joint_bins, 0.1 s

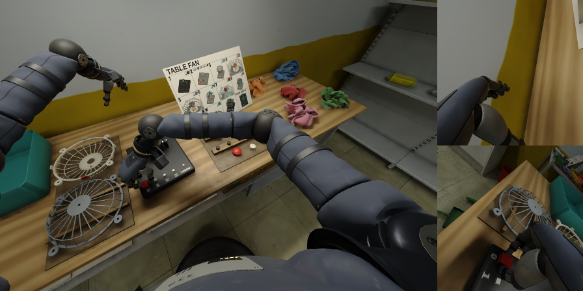R joints 76 1 -85 87 94 -61 -30, 389 188 46, -1 0 -100, -35 94 0, 11, tips 15 28 124, 16 62 125, 6 45 62, -10 43 56, -22 42 51. L joints 88 35 -73 61 63 -65 -4, 751 288 175, 14 31 -94, -91 41 0, 96, tips 15 12 123, 21 -106 124, 4 -106 125, -13 -107 122, -28 -104 102. Torso joints 605. Camera 125 -16 511, 62 -13 -77, -21 -98 0

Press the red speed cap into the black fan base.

131 131 130 133 127 128 135 48 128 128 128 128 130 128 128 127 130 128 128 130 128 126 130 128 128 128 128 128 128 128 255 128 128 128 128 128 128 128 128 128 128 128 128 128 128 128 128
